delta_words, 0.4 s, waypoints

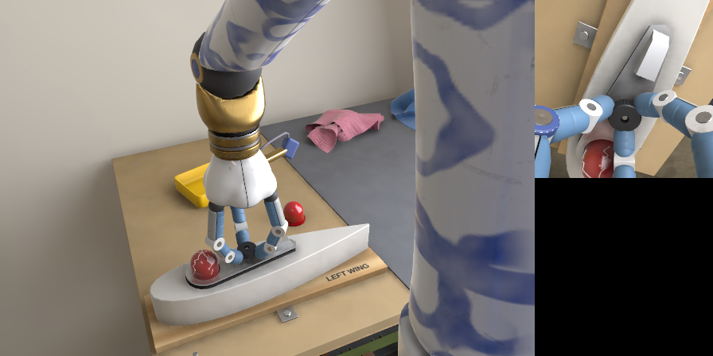R -48 380 447, 0 100 0, 25 0 -97, 20, tips 0 -18 146, 17 8 147, -15 9 146. Base. Camera 1306, -3 52 85, 100 5 0

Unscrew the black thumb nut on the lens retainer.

R up 5 cw 2 close 12t500499500i500500500m500500500 B500500500
